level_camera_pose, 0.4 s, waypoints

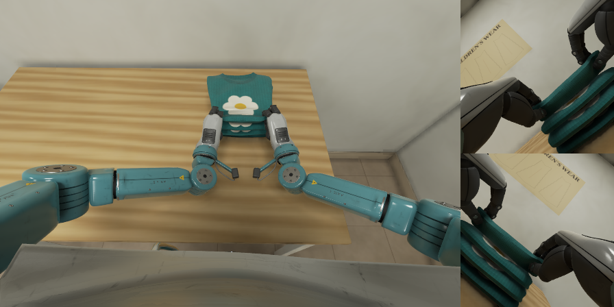R 115 517 429, -11 58 81, -7 -81 58, 2, tips 17 43 122, 22 59 126, 4 60 125. L -37 517 428, 9 57 82, -5 82 -57, 2, tips 18 -42 123, 21 -60 127, 7 -58 126. Base. Camera 1401, 0 86 51, 100 0 0
R529629357489558581493419558002t500500500i500500500m500500500 L491629357509557582495582443002t500500500i500500500m500500500 B500500500

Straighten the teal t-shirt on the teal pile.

R529630357489558581493418557000t503529484i498474487m501486493 L491629357509557582495582443000t502468482i498529486m498515492
